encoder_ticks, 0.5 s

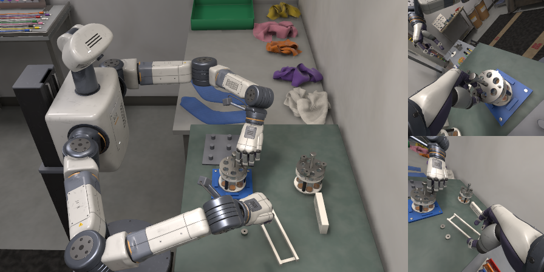R joints 81 74 -63 87 116 -69 -19, 559 -374 183, 0 31 -95, 82 55 18, 23, tips 15 20 124, 15 73 125, 7 44 74, -10 40 66, -22 39 59. L joints 88 8 -77 67 111 -77 -51, 550 -93 111, 0 0 -100, 30 95 0, 0, tips 8 -38 125, 24 -54 124, 7 -44 72, -10 -41 64, -21 -40 57. Torso joints 614. Camera 495 -1082 1069, -6 76 -65, 100 4 -4
2967,2890,1337,3041,3366,1268,1834,23,15,20,124,15,73,125,7,44,74,-10,40,66,-22,39,59,3047,2145,1177,2807,3312,1171,1471,0,8,-38,125,24,-54,124,7,-44,72,-10,-41,64,-21,-40,57,614

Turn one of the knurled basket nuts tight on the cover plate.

2968,2891,1337,3042,3366,1268,1835,24,15,20,124,15,73,126,7,44,74,-10,41,66,-22,39,59,3046,2144,1177,2807,3312,1172,1470,9,7,-29,124,23,-66,125,6,-44,71,-10,-41,64,-22,-40,56,614
